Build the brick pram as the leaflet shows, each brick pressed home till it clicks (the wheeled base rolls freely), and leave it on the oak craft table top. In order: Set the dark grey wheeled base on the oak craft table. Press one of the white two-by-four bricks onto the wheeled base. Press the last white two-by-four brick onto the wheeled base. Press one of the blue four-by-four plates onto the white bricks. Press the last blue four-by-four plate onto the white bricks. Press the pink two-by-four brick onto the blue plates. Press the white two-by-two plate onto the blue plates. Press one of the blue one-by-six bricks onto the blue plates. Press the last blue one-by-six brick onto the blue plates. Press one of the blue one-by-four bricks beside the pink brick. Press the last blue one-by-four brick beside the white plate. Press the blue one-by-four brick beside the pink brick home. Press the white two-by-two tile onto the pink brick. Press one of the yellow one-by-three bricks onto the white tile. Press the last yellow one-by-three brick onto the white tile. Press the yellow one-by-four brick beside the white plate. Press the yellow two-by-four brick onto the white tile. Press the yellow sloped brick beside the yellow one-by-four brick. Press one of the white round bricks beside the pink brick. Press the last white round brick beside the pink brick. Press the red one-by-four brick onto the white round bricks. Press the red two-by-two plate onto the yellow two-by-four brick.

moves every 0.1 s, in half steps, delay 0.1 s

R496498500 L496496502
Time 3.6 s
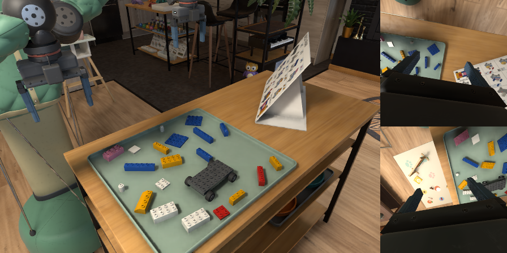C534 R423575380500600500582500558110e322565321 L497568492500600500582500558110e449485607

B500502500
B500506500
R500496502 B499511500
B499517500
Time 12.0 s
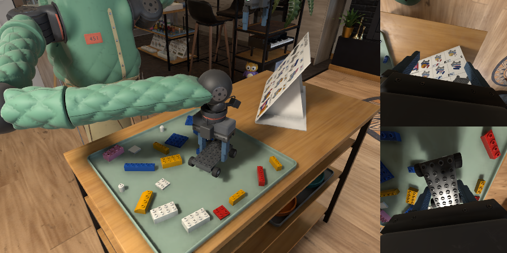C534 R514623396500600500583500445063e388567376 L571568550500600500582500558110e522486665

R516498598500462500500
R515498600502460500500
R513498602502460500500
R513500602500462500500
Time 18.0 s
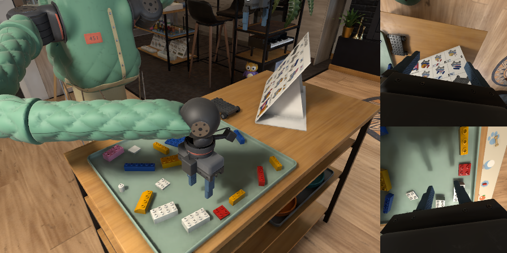C534 R503626362500600501565501424049e377568373 L571568550500600500582500558110e522485665

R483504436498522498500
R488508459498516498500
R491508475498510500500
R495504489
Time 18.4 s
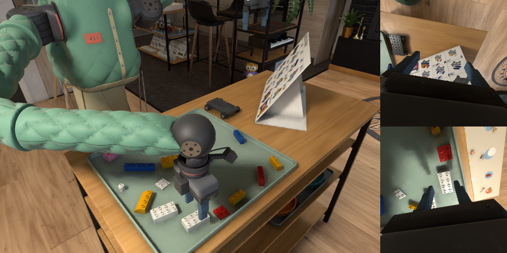C534 R500628350501600500553500415049e375568373 L571568550500600500582500558110e522485665

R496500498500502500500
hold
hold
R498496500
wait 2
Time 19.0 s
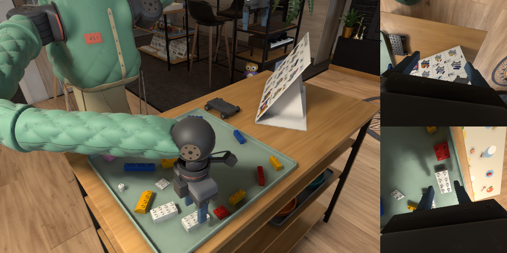C534 R500629349500600500552500414049e375569373 L571568550500600500582500558110e522485665

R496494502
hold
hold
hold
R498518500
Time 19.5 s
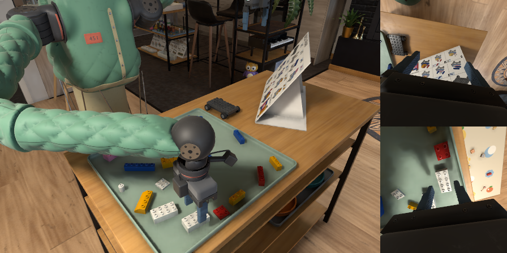C534 R500628349500600500552500414049e375568373 L571568550500600500582500558110e522485665

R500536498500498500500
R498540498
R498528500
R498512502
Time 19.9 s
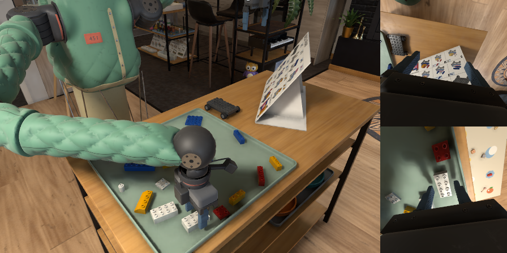C534 R500635348500600500553500415049e375571374 L571568550500600500582500558110e522485665

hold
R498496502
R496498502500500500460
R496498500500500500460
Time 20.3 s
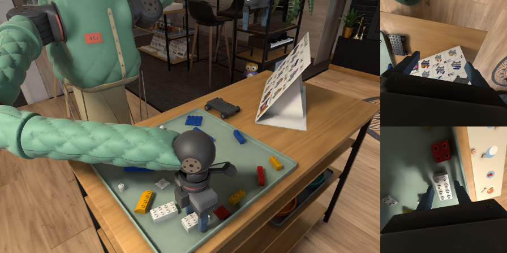C534 R500637349500600500552500415049e375572374 L571568550500600500582500558110e522485665

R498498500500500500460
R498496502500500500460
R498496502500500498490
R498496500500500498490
